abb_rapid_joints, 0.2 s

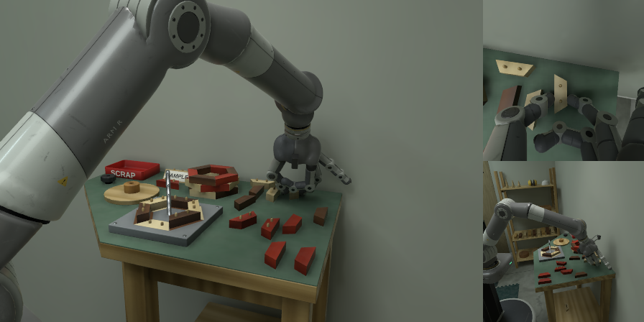R joints 15 35 17 78 -11 53 45, 794 10 26, 38 19 -91, 44 -90 0, 22, tips 0 -29 176, 30 126 155, 0 16 178, -30 -25 119. Torso joints 588. Camera -18 -446 336, 76 60 -25, 62 -78 1
MoveAbsJ [15.0,35.4,17.2,77.9,-11.4,53.4,45.4], vmax, fine, tool0;
g_MoveTo 21.5;
Set_thumb [0.0,-28.6,176.0];
Set_index [30.3,126.4,155.2];
Set_middle [0.0,16.3,177.6];
Set_ring [-30.3,-25.4,119.3];
Set_torso [587.7];

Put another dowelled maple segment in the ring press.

g_MoveTo 5.6;
Set_thumb [0.0,-25.9,175.6];
Set_index [30.3,126.6,155.8];
Set_middle [0.0,3.8,172.2];
Set_ring [-30.3,-25.2,119.3];
